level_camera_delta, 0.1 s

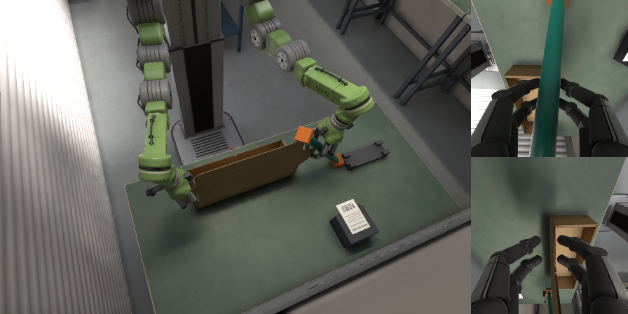R -114 890 348, 24 97 10, -37 -1 93, 26, tips 18 -21 147, 18 21 146, -18 21 146, -18 -21 147. L 328 888 525, -24 97 -10, 38 0 -93, 25, tips 19 21 146, 18 -20 146, -18 -20 147, -18 19 147. Base. Camera 1936, 4 88 48, 100 -4 0

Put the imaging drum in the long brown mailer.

R504513501500500500497t500503500i500497500m500497500r500503500 L497513499500500500496t500498499i500503499m500503499r500498499 B500500500
